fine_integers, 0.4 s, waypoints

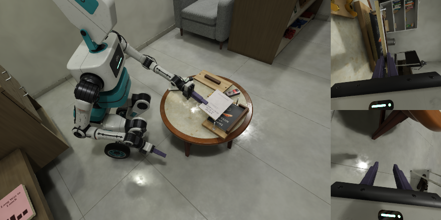R 334 -323 322, 57 0 -82, 71 -49 50, 50. L 629 -64 510, 72 -66 -21, 15 -14 98, 9. Base. Camera 539 -797 1364, -15 62 -77, 99 6 -14
33351,-32264,32218,23648,13786,7461,4956,62890,-6376,51029,16630,7371,5942,857,0,0,0

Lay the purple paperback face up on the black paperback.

33325,-32280,32199,23650,13786,7464,4956,65514,-8865,49307,16707,7350,5986,92,2,-2,-3
